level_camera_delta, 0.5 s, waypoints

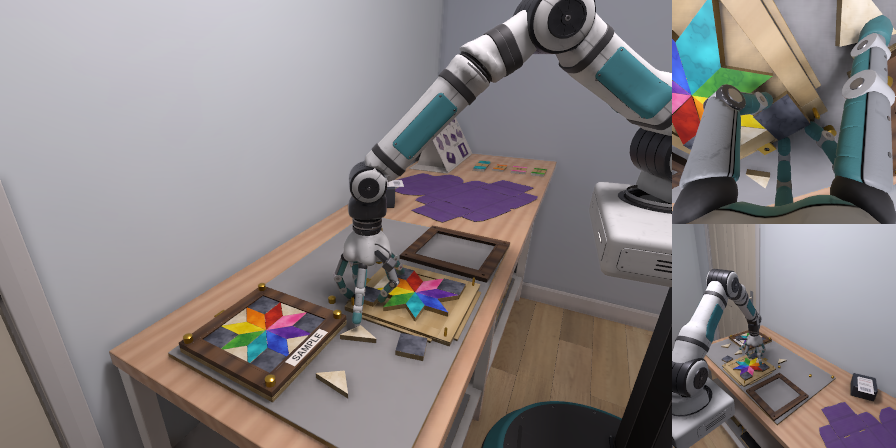R 53 480 729, 0 100 0, -85 0 53, 56, tips 0 -35 147, 106 -34 135, 21 29 146, -21 30 146, -105 -34 135. Base. Camera 520, -1 40 92, 100 3 0

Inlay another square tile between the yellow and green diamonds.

R500500500498500497502t500499500i501500500m501501500r499501500l500500500
